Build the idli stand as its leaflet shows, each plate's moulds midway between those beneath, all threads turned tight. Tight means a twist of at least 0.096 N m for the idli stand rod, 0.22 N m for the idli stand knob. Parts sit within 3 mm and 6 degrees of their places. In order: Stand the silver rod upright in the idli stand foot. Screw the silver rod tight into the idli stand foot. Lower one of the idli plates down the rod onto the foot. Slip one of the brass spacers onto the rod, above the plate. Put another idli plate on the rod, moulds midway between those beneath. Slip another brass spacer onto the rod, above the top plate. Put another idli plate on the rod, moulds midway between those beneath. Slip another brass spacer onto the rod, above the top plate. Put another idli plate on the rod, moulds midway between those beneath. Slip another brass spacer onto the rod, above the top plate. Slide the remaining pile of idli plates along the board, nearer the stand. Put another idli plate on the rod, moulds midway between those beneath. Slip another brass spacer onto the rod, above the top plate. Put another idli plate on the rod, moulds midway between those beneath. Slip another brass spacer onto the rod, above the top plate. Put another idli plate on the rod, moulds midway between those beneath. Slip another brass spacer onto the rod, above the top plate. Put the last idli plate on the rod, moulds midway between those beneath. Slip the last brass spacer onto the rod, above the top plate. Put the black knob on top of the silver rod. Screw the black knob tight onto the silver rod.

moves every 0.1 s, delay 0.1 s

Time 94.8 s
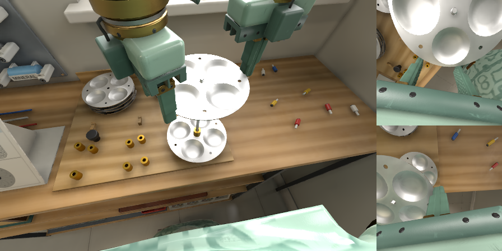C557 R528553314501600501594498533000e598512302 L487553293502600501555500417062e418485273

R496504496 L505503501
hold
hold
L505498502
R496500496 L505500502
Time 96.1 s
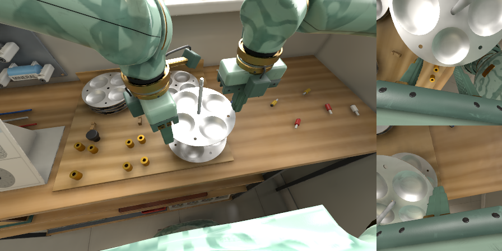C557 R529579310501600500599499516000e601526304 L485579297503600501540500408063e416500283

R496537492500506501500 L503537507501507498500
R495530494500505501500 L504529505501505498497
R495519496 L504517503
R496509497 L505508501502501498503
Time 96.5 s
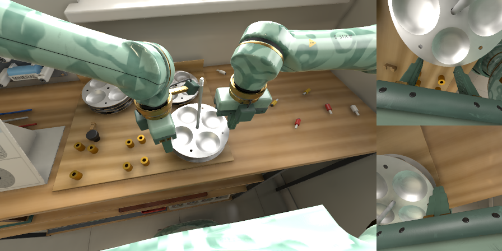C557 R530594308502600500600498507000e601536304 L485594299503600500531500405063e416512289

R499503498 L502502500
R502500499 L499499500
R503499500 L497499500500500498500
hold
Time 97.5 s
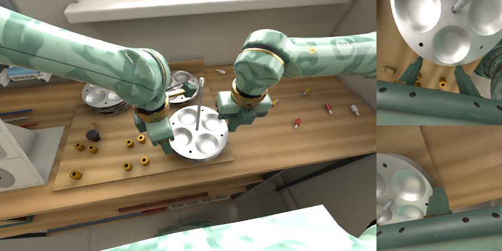C557 R530596308500600500600500507000e603538303 L484596299505600501531500405066e414514289

R502479501500499500500 L486495494501501498500
R501470502500497500500 L482495492501502496494
R500463503500495500500 L481497490501504493500
R498459505500493500500 L482499489501506490489
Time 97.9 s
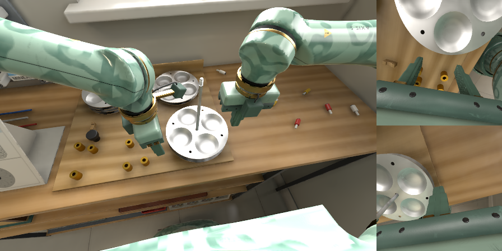C557 R531587308500600500600500509000e604533303 L478594297508600502530500405064e407513285

R497458505500493500500 L483500489502507487500
R497458505500492500500 L484501488502507485494
R497457506500492500500 L485502487502508485500
R497457506500493500500 L486502488502508485494
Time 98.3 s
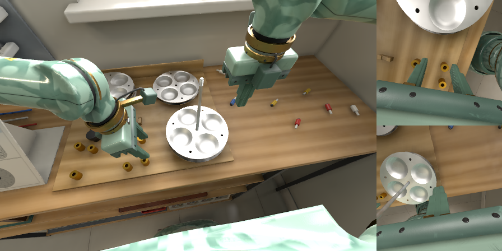C557 R530569311499600500598501520000e602523302 L471594292527596503520498402047e387522275

R497460505499493499500 L486502488502508485500
R497463504500494499500 L485501488502508485495
R498472503500495500500 L486501489502507486500
R499482502500497500500 L488501490502506488500
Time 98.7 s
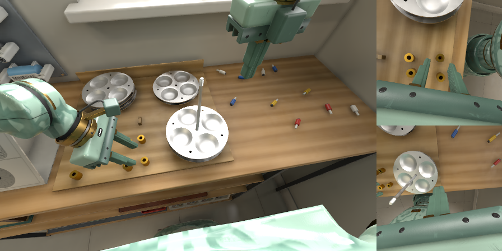C557 R529551313500600500595500530000e599512301 L464595287549587502507498400036e372534257

R500491502 L491500492501505491500
L494500495501503494500
hold
L499500499500500499497
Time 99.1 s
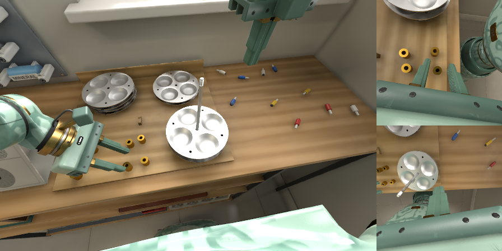C557 R528546314500600500594500533000e598509301 L460595284561579500500500400036e367538245

hold
hold
hold
hold
L501508499
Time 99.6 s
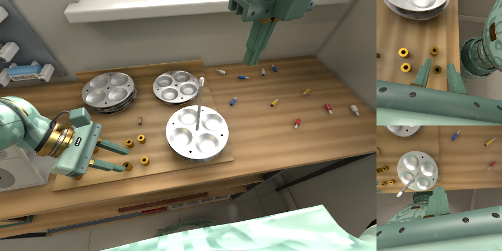C557 R528546314500600500594500533000e598509301 L459595284562579500500500400033e366539244

L501516499500501500500
L500520500
L499519500
L500514499
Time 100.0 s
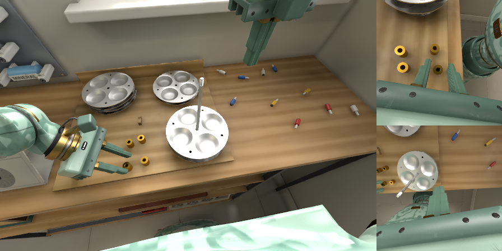C557 R528546314500600500594500533000e598509301 L460601284562579499499500400033e367541245

L500508499e501501502
L500503500e501498502
hold
hold
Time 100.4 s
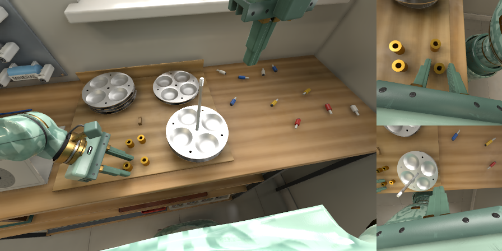C557 R528546314500600500594500533000e598509301 L459605284562579499499500400033e367543246

L500500499500500500479
hold
hold
hold
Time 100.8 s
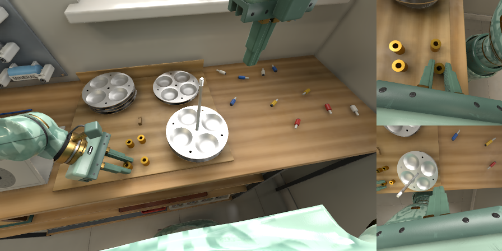C557 R528546314500600500594500533000e598509301 L459606284562579499499500400020e367543246

L500498500
L500492500500500500490
L502485500500499500500
L506475502500498500500
L511467505500497500500
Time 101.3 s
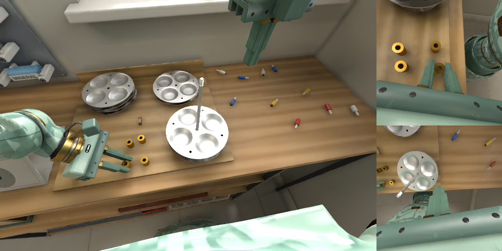C557 R528546314500600500594500533000e598509301 L460602284562579500500500400020e367541246

L518462508500496500500
L524460510500495500500
L527460512500493500500e513474526
L528460513500493500500e517471527
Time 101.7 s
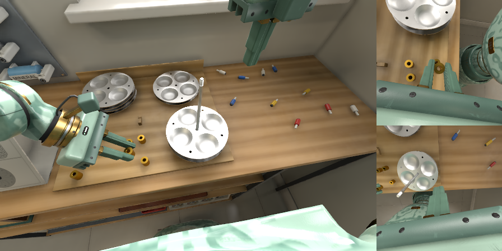C557 R528546314500600500594500533000e598509301 L467586288561579504506500400020e370534252

L529460513500493499500e519470525
L529460514500493499500
L529460514501492499500
L529460513501492500500
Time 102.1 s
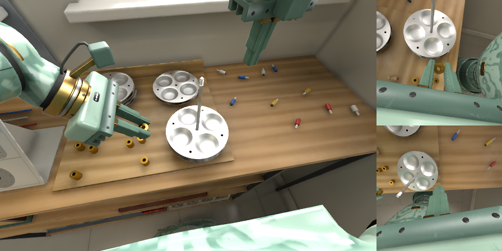C557 R528546314500600500594500533000e598509301 L480569294560579510517499401020e378520264

L528460512500493500500
L528461513500493499500
L529466514501494499500
L530472514501495499500
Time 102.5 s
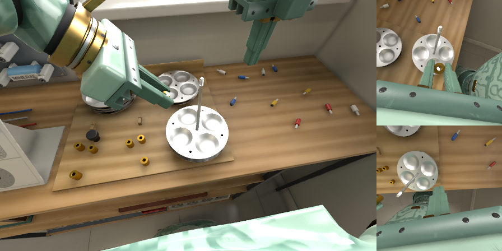C557 R528546314500600500594500533000e598509301 L492551299559579517528499404020e390506271

L529482513
L525490512501498500500
L518496509e519491507
L511499505
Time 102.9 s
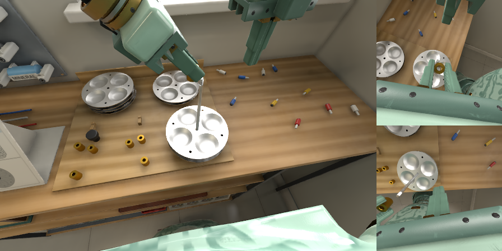C557 R528546314500600500594500533000e598509301 L505543305558579520533500406020e403499276

L505500502
L502500501
hold
hold
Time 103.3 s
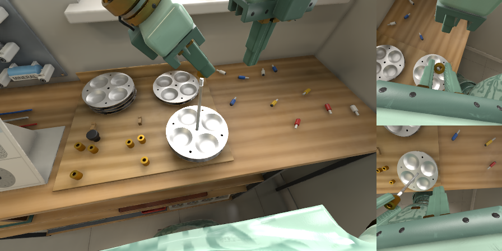C557 R528546314500600500594500533000e598509301 L508543307558579521533500406020e406498277

L500500499
R500499499
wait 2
L500501499
L499502499
L499504499
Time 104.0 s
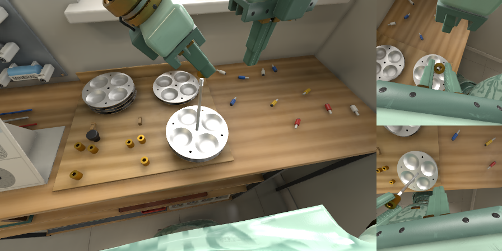C557 R528546314500600500594500533000e598509301 L508543307558579521533500406020e406498278

L500506499
L500508499
L500509499
L500510500
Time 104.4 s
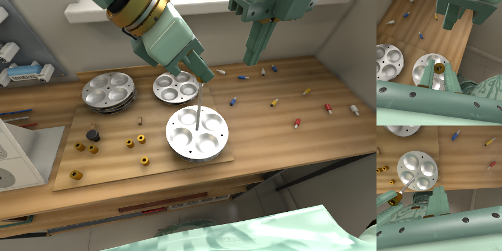C557 R528546314500600500594500533000e598509301 L508546307558579521533500406020e406499278

L500509499
L500505499
hold
hold
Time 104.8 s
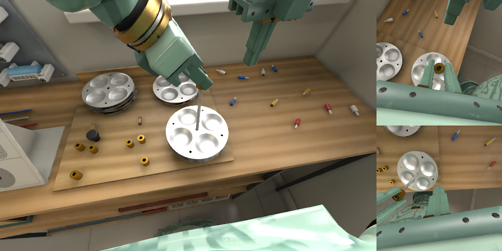C557 R528546314500600500594500533000e598509301 L508550307558579521533500406020e406501279

L500508500
L500517500
L500528499
L500537499
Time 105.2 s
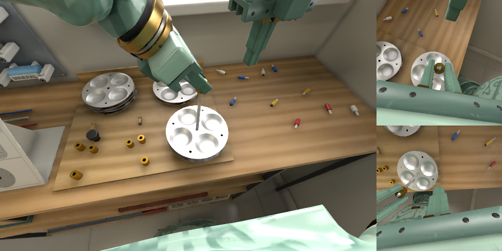C557 R528546314500600500594500533000e598509301 L508554307558579521533500406020e406503280

L500542499
Re500500500 L499543499e503520510
L499543500
L500542499
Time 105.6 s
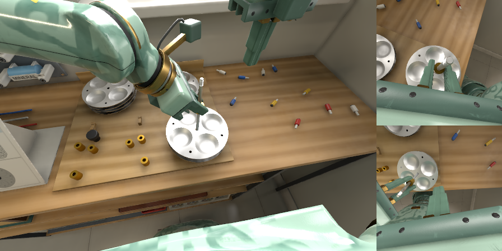C557 R528546314500600500594500533000e598509301 L508572307558579521533500406020e407511284

L500536499
L500528499
L499518499
L500508500500500500514
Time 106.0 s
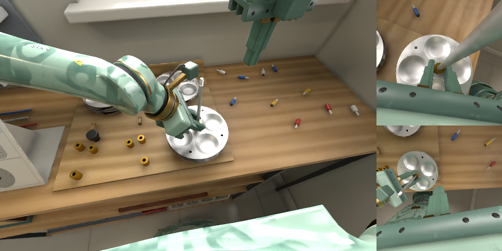C557 R528546314500600500594500533000e598509301 L508588307558579521533500406020e408522288

L500503500
hold
hold
hold
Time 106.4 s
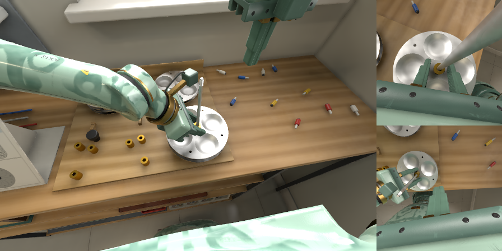C557 R528546314500600500594500533000e598509301 L508591307558579521533500406034e408524289

hold
R499500504 L498497499
R498500510 L495495498500500500505
R497501518 L489493496
R495503524500501500500 L482492495500500501511
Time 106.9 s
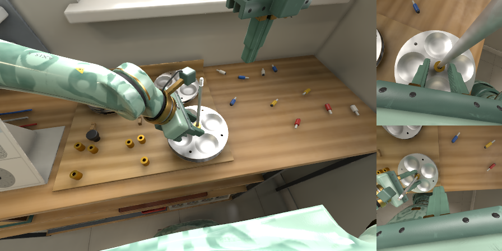C557 R528546318500600500594500533000e597509301 L506589306558579521533500406039e407523288

R493510527500503500500 L474493499499501503500
R491517529500505500500 L467495504498502505512
R490523529501508500500 L463499512498503508500
R490529528501510500500 L461502520497503511513
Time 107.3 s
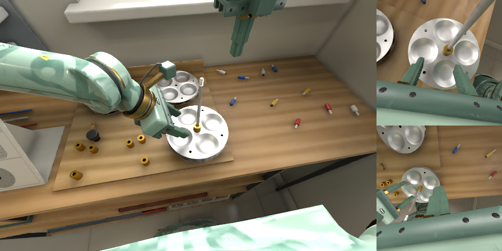C557 R525552330500600499596500527000e592511304 L494587307554582518532501405060e398519282

R490533525501510501500 L465505527496504514500
R490535525501511501500 L469506533496505515517
R490535525500511500500 L476508538496505515500
R489534526500511500500 L481509541496504515514
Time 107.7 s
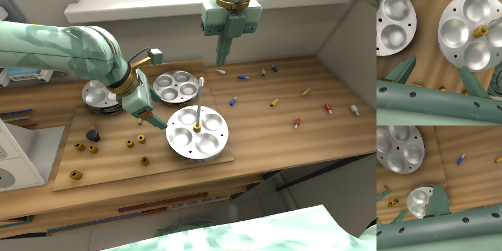C557 R520566341500600499599500512000e586519310 L479589320538592511525501403090e397517281

R489534525501511500500 L486508544497504514500
R490533523501510500500 L489507545498504513505
R491533521501509501500 L489505547498503513500
R493531519501507501500 L489503546498503511500e542508517
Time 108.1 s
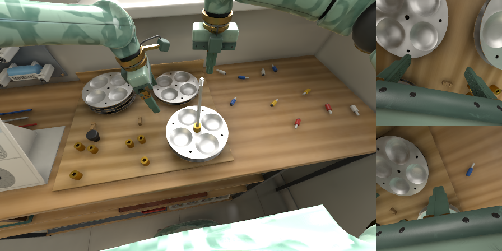C557 R516581352500600499600500496000e578527314 L473593339519598504519500402109e409520288

R496527515501504500500 L490501542499502509500
R497521511501502500500 L491500535500502507500
R498514507 L493499525500501505500
R498509503 L495500516500501504500
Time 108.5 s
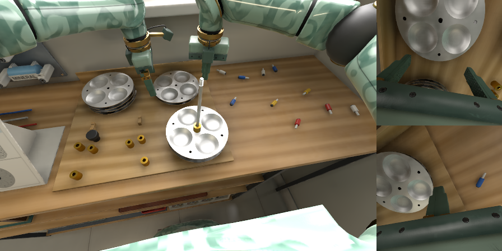C557 R514593358500600499600500491000e573534315 L469594356508600500515499401109e426525294

R499503501 L498500508
R500500500
hold
hold
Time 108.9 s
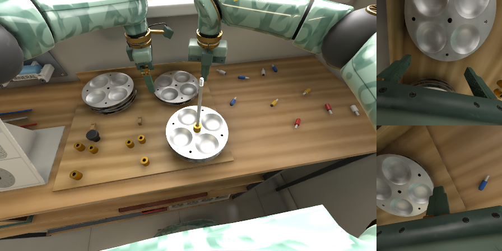C557 R514594359500600500600500491000e572536315 L468594359505600500515499401109e431528296

R500509499 L500508499
R500519499 L500518499
R499522500 L501522500
R499520500 L501520500
